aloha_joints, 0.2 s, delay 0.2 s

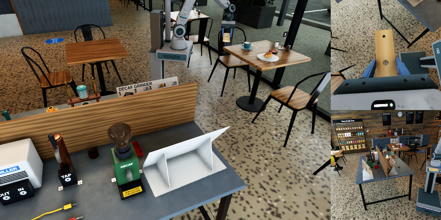R joints -15 15 -1 114 -34 63 -57, 477 -10 371, 0 -52 -86, -100 0 0, 55. Torso joints 606. Base. Camera 388 -1981 949, -18 79 -58, 98 22 -1
[-0.258, 0.260, -0.013, 1.997, -0.592, 1.105, -0.997, 0.50, 0.606, 0.000, 0.000, 0.000]

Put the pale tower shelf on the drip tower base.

[-0.258, 0.259, -0.013, 1.996, -0.592, 1.104, -0.998, 0.41, 0.607, -0.126, -0.014, 0.229]
